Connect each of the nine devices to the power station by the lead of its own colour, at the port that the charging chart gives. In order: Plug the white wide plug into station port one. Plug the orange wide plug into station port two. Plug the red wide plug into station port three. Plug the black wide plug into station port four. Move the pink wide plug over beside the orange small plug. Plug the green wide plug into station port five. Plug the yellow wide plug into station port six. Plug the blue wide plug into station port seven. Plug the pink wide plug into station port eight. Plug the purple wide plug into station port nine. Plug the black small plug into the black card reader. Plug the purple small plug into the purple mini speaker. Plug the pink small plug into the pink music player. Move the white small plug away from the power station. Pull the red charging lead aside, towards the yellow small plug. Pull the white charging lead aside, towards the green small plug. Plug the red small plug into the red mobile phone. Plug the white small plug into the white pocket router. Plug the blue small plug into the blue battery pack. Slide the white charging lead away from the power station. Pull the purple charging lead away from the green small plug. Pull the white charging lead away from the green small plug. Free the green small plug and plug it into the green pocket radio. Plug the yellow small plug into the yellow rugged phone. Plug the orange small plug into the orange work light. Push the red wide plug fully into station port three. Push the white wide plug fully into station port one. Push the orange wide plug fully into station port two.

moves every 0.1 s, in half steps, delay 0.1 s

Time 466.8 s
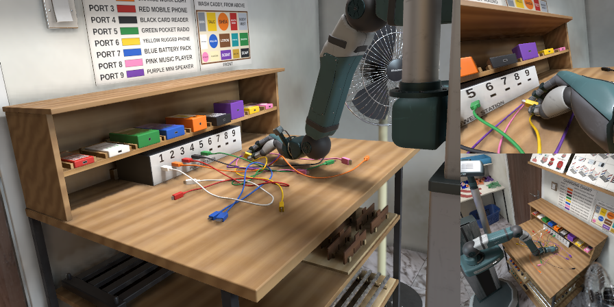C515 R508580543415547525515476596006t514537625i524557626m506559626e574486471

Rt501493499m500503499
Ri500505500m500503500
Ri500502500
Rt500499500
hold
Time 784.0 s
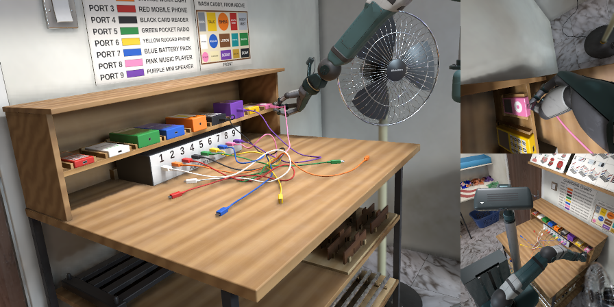C515 R536554613404515525525585546000t516544622i521552624m500556625e631467542

R491500504t503522489m505486493
R498500500t502519491i500490496m505487494
R499500498t502517492i500491496m504488494
Rt500515493i500492496m501488494
Rt499514494i499493497
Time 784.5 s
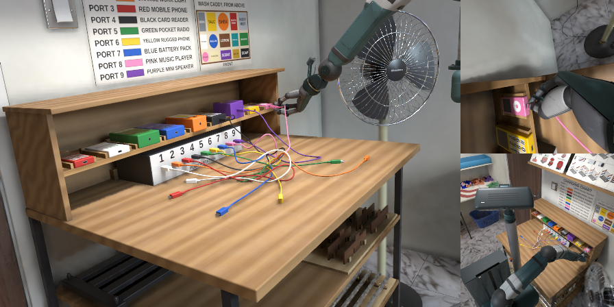C515 R536554612404514525525585546000t518544622i523552624m505557626e631466542

Rm501489494
Rt499513495i498494498m501489495
R498498500t499512495
R500498500502498500500
R500498500505496497500i499495498
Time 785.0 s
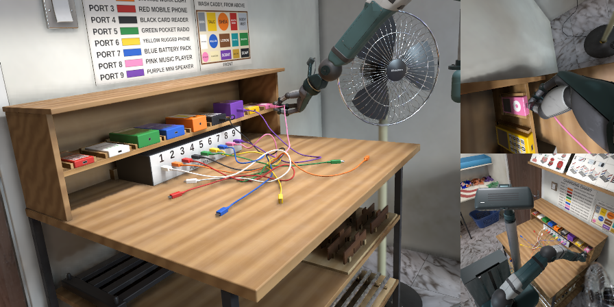C515 R536554612404514525525585546000t520543622i523551624m506557626e631466542

R500498502510492494500i499496498
R500498502512490493500t496507497i500499499m499492496
R499498504510490492500
R500498502508494494500
Rt497508497
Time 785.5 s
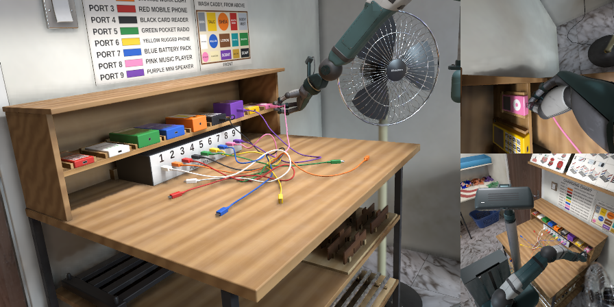C515 R536554613404518519526580555000t520542622i524552624m505556625e632466542

R500500500i499499500m500493497
R500500500500500500500t496507498
Rt496509496m500492496
R498500501t496510496i500497499m500491496
R495500503t497511496
R493500504t497512495m500490495
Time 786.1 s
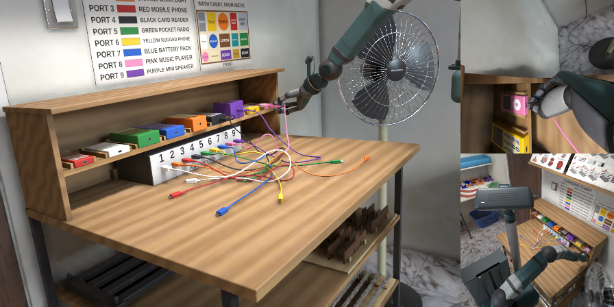C515 R536554613404519519526579555000t519543622i523552624m505557625e632466542

R490498506t497514494m500489494
Rt497516493i499496498m500488494
R493500504t499517492i497492496
hold
hold
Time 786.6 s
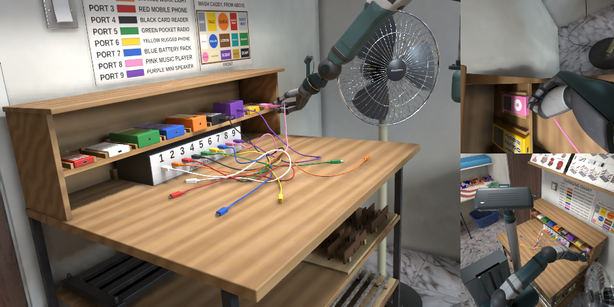C515 R536554613404519519526579555000t520543622i524553624m506556625e632466543

R490500506t499520490i498491496m500487493
R486500507t499522489i498491496m499485493
R484498508t499523488m499485492
R484498508
R485500505500500502500t501522489i498490495m503488494
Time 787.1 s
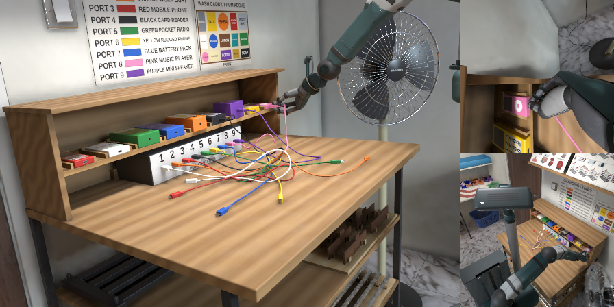C515 R536553614404519519526579555000t519545622i522551624m502555624e631467543

R483500504t500522489m503486493
R485500505497502503500
R486498505
hold
R486496507
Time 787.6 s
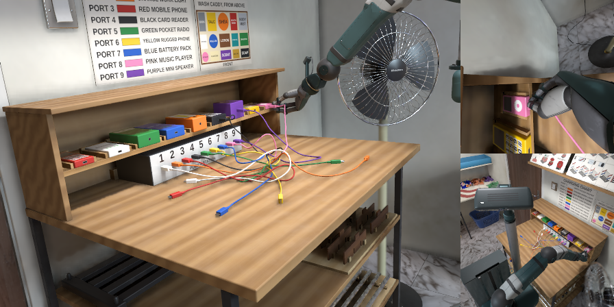C515 R535554614404518520526580553000t522544622i523551624m509556625e631467543

hold
R486498507
R486496507
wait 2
R493498503
R498500500t498517492i498492497m497489495
